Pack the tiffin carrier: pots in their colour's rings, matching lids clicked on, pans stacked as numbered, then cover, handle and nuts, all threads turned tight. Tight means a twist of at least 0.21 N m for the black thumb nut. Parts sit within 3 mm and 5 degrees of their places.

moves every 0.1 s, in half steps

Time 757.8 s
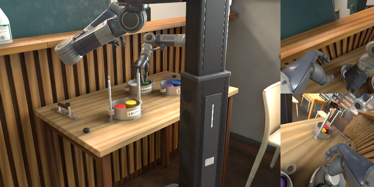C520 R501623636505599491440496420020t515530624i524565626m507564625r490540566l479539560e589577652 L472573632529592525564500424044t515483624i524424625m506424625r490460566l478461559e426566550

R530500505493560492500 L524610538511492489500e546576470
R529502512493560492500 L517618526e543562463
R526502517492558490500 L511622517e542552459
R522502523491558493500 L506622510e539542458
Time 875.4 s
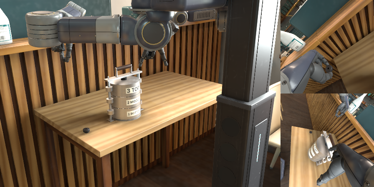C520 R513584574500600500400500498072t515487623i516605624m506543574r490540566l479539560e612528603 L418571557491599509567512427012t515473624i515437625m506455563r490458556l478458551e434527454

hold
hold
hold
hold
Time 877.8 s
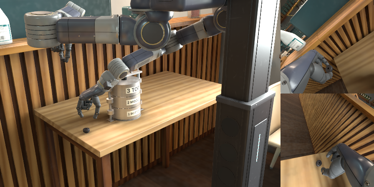C520 R441626529489599501401489504025t515519624i515574625m506543574r490540566l479539559e533561578 L417571556491599509568513427012t515473624i515437625m506455563r490458556l478458551e434527453

R477504503500500504500e490502487
hold
hold
hold
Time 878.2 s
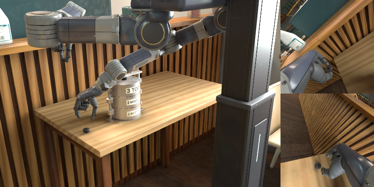C520 R439627529488599501401488504025t515519624i515574625m506543574r490540566l479539559e532561576 L417571556491599509568513427012t515473624i515437625m506455563r490458556l478458551e434527453

hold
hold
R502516499
R502538499
R504554498498500501500
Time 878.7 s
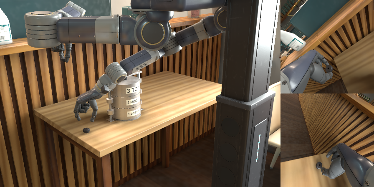C520 R439631529488599501401488504025t515519624i515574625m506543574r490540566l479539559e532563575 L417571556491599509568513427012t515473624i515437625m506455563r490458556l478458551e434527453

R504558498
R504548498e497518482
R502530499
R503512501
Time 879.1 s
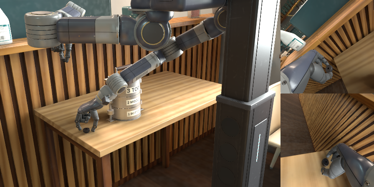C520 R439641529488599500401488504025t515519624i515574625m506543574r490540566l479539559e532568571 L417571556491599509568513427012t515473624i515437625m506455563r490458556l478458551e434527453

R504504500
hold
hold
Rt500508500i500493500
Rt500511500i500489500
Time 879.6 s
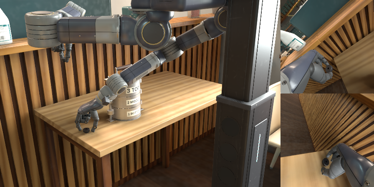C520 R439641529488599500401488504023t515520624i515572625m506543574r490540566l479539559e532568571 L417571556491599509568513427012t515473624i515437625m506455563r490458556l478458551e434527453

R503504501t500512500i500489500
Rt500502500i500498500
Rt501505499i501496499m500500499r500500499
Rt502511497i502490497m500500497r500500497l500500498
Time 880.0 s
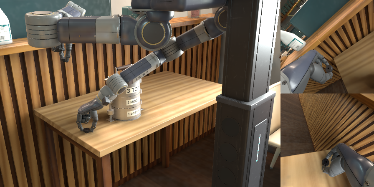C520 R439641529488599500401488504014t515526624i515566625m506543574r490540566l479539559e533568571 L417571556491599509568513427012t515473624i515437625m506455563r490458556l478458551e434527453

Rt502516495i503485495
Ri502486495m500500497r500500497l501500497
R503496501t502517495i502484495m500500497r500500497
R503484501i501485496m500500497r500500497l501501498
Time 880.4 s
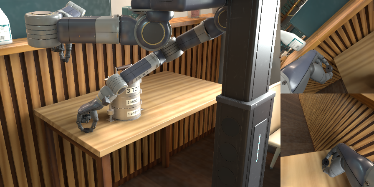C520 R440641529488599500401488504012t515527624i516564625m506544570r490540562l479539556e533568572 L417571556491599509568513427012t515473624i515437625m506455563r490458556l478458551e434527453

R506468498m500500497r500500497l500500498
R516456496i502485495m500500497r500500497l500500498
R521454494
R521462494m500500497r500501497l500501498 Lt501483495i503517494r500499499
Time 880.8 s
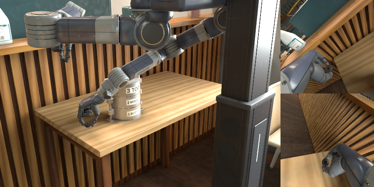C520 R442633528487599500401487504012t515528624i515564625m506544566r490540559l479540554e534566575 L417571556491599509568513427012t515473624i515437625m506455563r490458556l478458551e434527453

R515476494e500486511
hold
Rm500501498r499501499l500501499
hold
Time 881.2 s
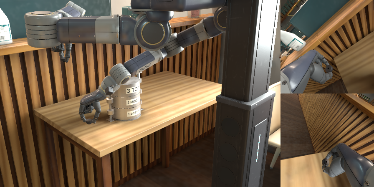C520 R443631527487599500401487504012t515528624i515564625m507544564r490541557l479541552e534564577 L417571556491599509568513427012t514473624i516437625m506455563r490457555l478458551e434527453

hold
Rr500501499l500501499
hold
R505498502
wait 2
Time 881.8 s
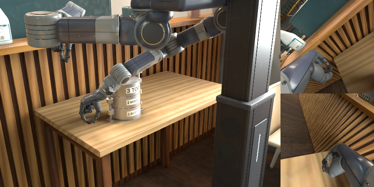C520 R444631528488599500401488504012t515528624i515564625m507545563r490542556l478542551e535564577 L417571556491599509568513427012t514473624i516437625m506455563r490457555l478458551e434527453

hold
hold
R502494499
R502490499e497490499 Le499498503
R504484498e499484498 Le499494503
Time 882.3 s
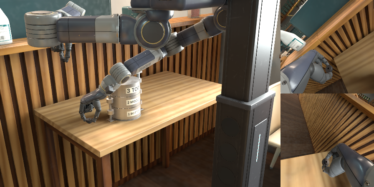C520 R443629528488599500401488504012t515528624i515564625m507545563r490542556l478542551e534563577 L417570556491599509568513427012t514473624i516437625m506455563r490457555l478458551e434527453

R504480498e499480498 L504500498e499492503
R503476501e499478498 Le499492503
R503472501e499474498 Le499490503
R502470499e499470498 Lt503483495i502516495e499488503
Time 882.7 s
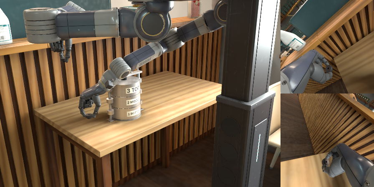C520 R444625528488599500401488504012t515528624i515564625m507545563r490542556l478542551e535558577 L417571556491599509568513427012t514473624i516437625m506455563r490457555l478458551e434524453

R504466498e497466499 Le499486503
R504462498e497464499 Le499484503
R503460501e499462498 Le502484504
R503458501e499458498 Le502484504
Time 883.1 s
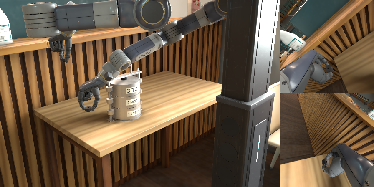C520 R443615528488599500401488504012t515528624i515564625m507545563r490542556l478542551e534550577 L417571556491599509568513427012t515473624i515437625m506455563r490457555l478458551e434521453

R503458501e499456498 Le502482504
R504456498e497458499 Le502482504
R504456498e498460501 Le502484504
R503454501e498460501 Le502486506
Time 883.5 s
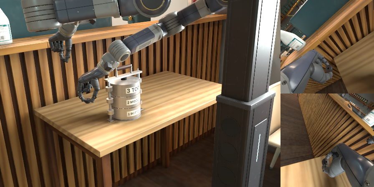C520 R444607527488599500401488504012t515528624i515564625m507545563r490542556l478542551e534541577 L417571556491599509568513427012t515473624i515437625m506455563r490457555l478458551e434516453

R503454501e500458500 Le504486505
R504456498e499458498 Le504484505
R504460498e499458498 Le504482505
R502462499t501516496r500501500e498458496 Le504482505
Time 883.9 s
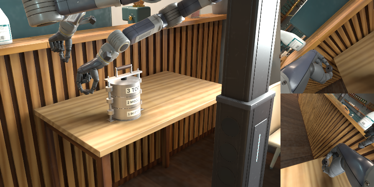C520 R443597528488599500401488504012t515528624i515564625m507545563r490542556l478542551e534532577 L417571556491599509568513427012t515473624i515437625m506455563r490457555l478458551e435513453

R503462501e498460496 Le505484507
R504466500e499466498 Le504486505
R504470500e497470499 Le504488505
R504474498e497474499 L504498500e502490506
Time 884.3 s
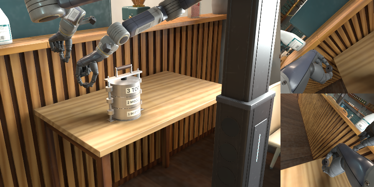C520 R444591528488599500401488504012t515527624i515564625m507545563r490543556l478542551e534524577 L417571556491599509568513427012t515473624i515437625m506455563r490457555l478458551e436509454

R502476499e497478499 Le502490506
R504480498e499482498 Le502492504
R503484501e497486499
R504490500e497492499 L504496500
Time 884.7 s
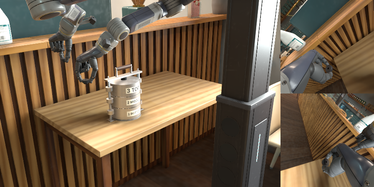C520 R443586528488599500401488504012t515527624i515564625m507545563r490543556l478542551e534520577 L417571556491599509568513427012t515473624i515437625m506455563r490457555l478458551e436508454

Re499498498
L502496499
hold
hold
hold
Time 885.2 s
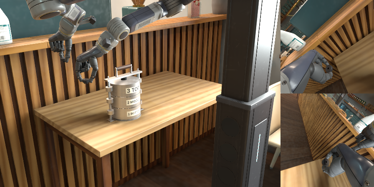C520 R444586528488599500401488504012t515527624i515564625m507545563r490543556l478542551e535520577 L417571556491599509568513427012t515473624i515437625m506455563r490457555l478458551e436507454

R519496499500504500500 L516504491500492500500
R540496499500508500500 L532514478500482500500
R574498500500514500500 L555526460497468499500
R600498502500522500500e552530526 L573536446497454497500e522558500
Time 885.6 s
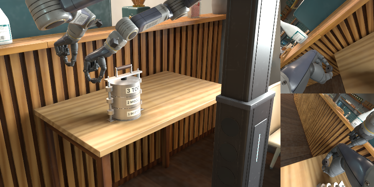C520 R455586528488599501402488512012t515527624i515564625m507545563r490543556l478542551e540523580 L425575550491599506580511441012t515473624i515437625m506455563r490457555l478458551e439514453

R613496508499526498500e558530526 L582540441499448498500e527562508
R617496517501528497500e566532525 L578538442497450499500e529560514
R614496531501532497500e572530523 L560530456497462499500e526546515
R609496546499536498500e575522526 L538520472497474499500e516530513
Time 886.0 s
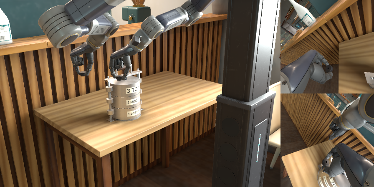C520 R479585533489599503407488535012t515527624i515564625m507545563r490543556l478542551e554530585 L440583539490599503595510470012t515473624i515437625m506455563r490457555l478458551e445526454

R596498567499536498500e579512529 L518510486
R581498583501536497500e580502528
R563496597500538496500e576492527
R546498609500536496500e570484528 L504498498
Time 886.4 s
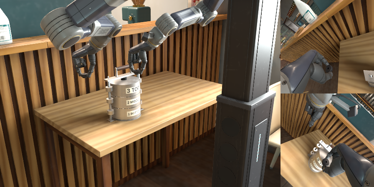C520 R495584552491599505420490559012t515527624i515564625m507545563r490543556l478542551e572531591 L441584538491600502596510472012t515473624i515437625m506455563r490457555l478458551e446527455

R525498615501532497500e558480526
R511496617501530497500e547478520
R501496614501528497500e532480515 L500498500500498500500
R495498604500524500500e520482511
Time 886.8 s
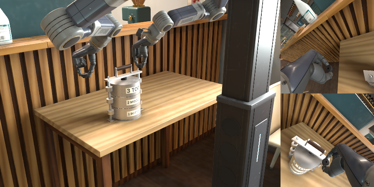C520 R497584578494600507435491575012t515527624i515564625m507545563r490543556l478542551e583527596 L441584538491600502596509473012t515473624i515437625m506455563r490457555l478458551e446528455

R492498577500518500500
R495496547500510500500
R498498520502504499500 L503498497
hold
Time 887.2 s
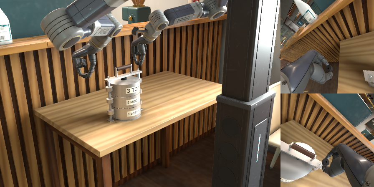C520 R496584587495600508440491579012t515527624i515564625m507545563r490543556l478542551e585525597 L441584538491600502596509473012t515473624i515437625m506455563r490457555l478458551e446528455

R501498497
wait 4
R501500497
hold
R501498497
hold
hold
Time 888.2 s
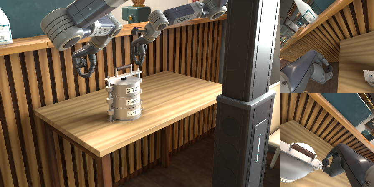C520 R495584587495600508440491579012t515527624i515564625m507545563r490543556l478542551e584525597 L441584538491600502596509473012t515473624i515437625m506455563r490457555l478458551e446528455

R502498499498482501500 L513500510
R502500499496458502500e536462520 L527500524
R503500501498438501500 L550498542
R504498500500422500500e534412536 L569500558e515518580
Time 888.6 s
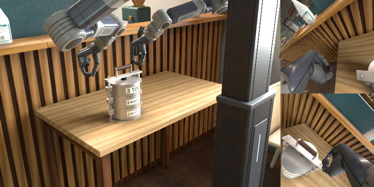C520 R495584586493600505420491560012t515527624i515564625m507545563r490543556l478542551e590518601 L446584543491600502596509473012t515473624i515437625m506455563r490457555l478458551e447530462

R504500500498414501500 L575504562e521516589
R504500498497414499500 L570506560e526514585
R501498497498420501500 L550508544
R496496500499426503500 L529510523
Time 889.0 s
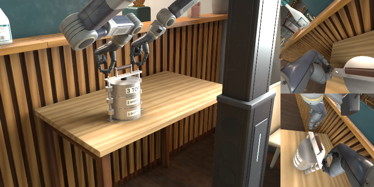C520 R496585586492600499400492501012t515527624i515564625m507545563r490543556l478542551e585489608 L461585556490600501596510473012t515473624i515437625m506455563r490457555l478458551e452533479

R493492503502434504500e369376476 L515508509502502499500
R494490500501446502500e424442479 L505504502
R502496495499456498500e466488490
R506500498499460498500t502517495e479504496 L504498498500500500500
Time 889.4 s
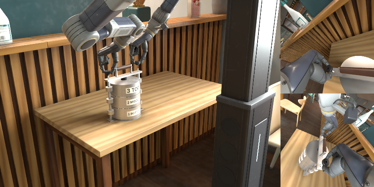C520 R494584586492600496409491459012t514527624i515564625m507545563r490543556l478542551e567473604 L462586558491600502596509472012t515473624i515437625m506455563r490457555l478458551e453534481

R504500500500462500500
R501500497500452500500e472522496
R498502496498430501500e476546499
R498504496500412500500e473568498 Lt501483495i503517494
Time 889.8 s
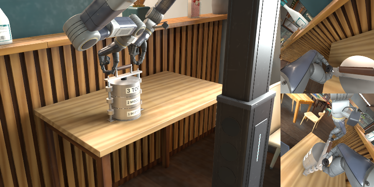C520 R495584586494600493427491433012t515527624i515564625m507545563r490543556l478542551e563478604 L463586558491600502596509472012t515473624i515437625m506455563r490457555l478458551e453534482

R501506497500408500500e465582493 Le500500500
R503506497499408498500e455586479
R506506498501412497500e440580468
R506506498501422497500
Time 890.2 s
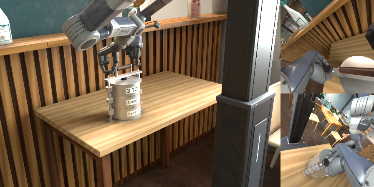C520 R495586587500600491494491401012t515527624i515564625m507545563r490543556l478542551e553495600 L463586558491600502596509472012t514473624i515437625m506455563r490457555l478458551e454534481

R503502497500438500500
R500500496500458500500
R503500497500480500500
hold
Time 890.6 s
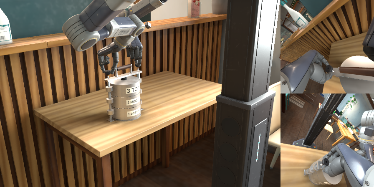C520 R495586586503600491527491404012t515527624i515564625m507545563r490543556l478542551e544499594 L462586558491600502596509472012t514473624i515437625m506455563r490457555l478458551e454534481

hold
hold
R501500497t503519495i503483495 L502500499t503481495i503519494
R499502498t503520494 L502504499t503480494
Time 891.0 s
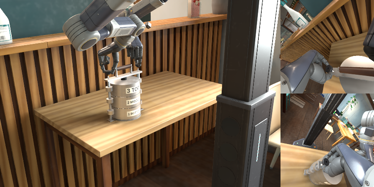C520 R496586587503600491527491404012t515527624i515564625m507545563r490543556l478542551e544499594 L463586558491600502596509472012t514473624i515437625m506455563r490457555l478458551e454534481

R499506498i503483494 L501508497i503519493
R501508497t502519494 L501508497
R501508497 L502508499
R502508499 L504508498
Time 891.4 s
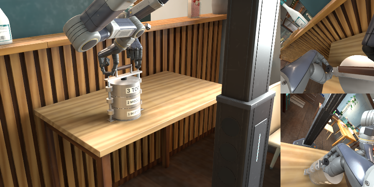C520 R495588587503600491527491404012t515528624i516564625m507545563r490543556l478542551e543501593 L463588558491600502596509472012t514473624i516437625m506455563r490457555l478458551e454535481

R504508498 L503508497
R503508497 L501510497
R503508497502500499500 L502510499
R503506497 L502508499
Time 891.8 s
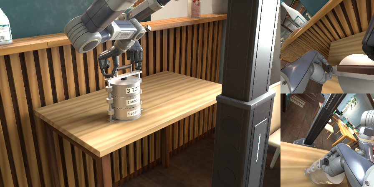C520 R495590587503600492527491404012t515528624i516564625m507545563r490543556l478542551e542502592 L463591558491600502596509473012t514473624i515437625m506455563r490457555l478458551e455536481

R504504498 L502504499500500500500
R504502498
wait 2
L502500499
hold
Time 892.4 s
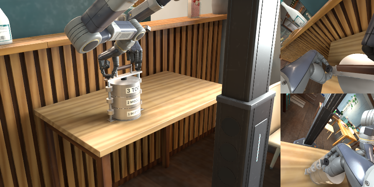C520 R495591587504600492527491404012t515528624i516564625m507545563r490543556l478542551e542503592 L463591558491600501596509473012t514473624i515437625m506455563r490457555l478458551e455536481

hold
L502500499
R504502498500506500500 L502500499500506500500
R504502498500524500500e526510517 L502502499500524500500t504481495i503518494
R504502498500546500500t503518495i502483495 L502502499500546500500
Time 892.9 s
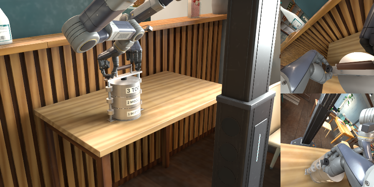C520 R495591587503600492515491402012t514528624i516564625m507545563r490543556l478542551e545503594 L462591558491600503592509461012t515473624i515437625m506455563r490457555l478458551e453535479

R504502498500568500500 L503502501500568500500e456462445
R502502499501584502500 L503502501500584500500
R502502499499594503500 L502502499500594500500e443422439
R502502499499596503500 L502504499502598499500
